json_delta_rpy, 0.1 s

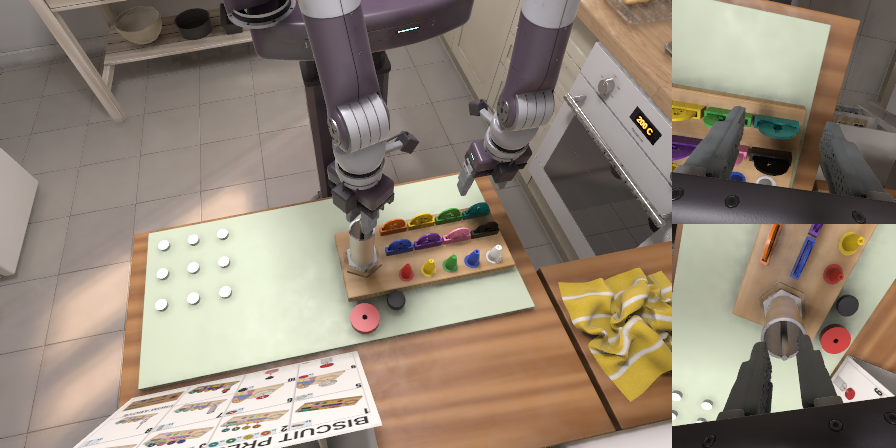R 461 -90 191, 1 1 -100, 83 56 1, 26. L 388 172 117, -12 0 -99, 1 100 0, 69. Base. Camera 824 -169 776, -53 5 -85, 19 98 -6

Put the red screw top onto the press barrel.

{"right": {"position": {"x": 4.6, "y": -0.4, "z": 14.1}, "rotation": {"roll": -0.1, "pitch": 0.1, "yaw": 2.6}, "grip": 0.70}}
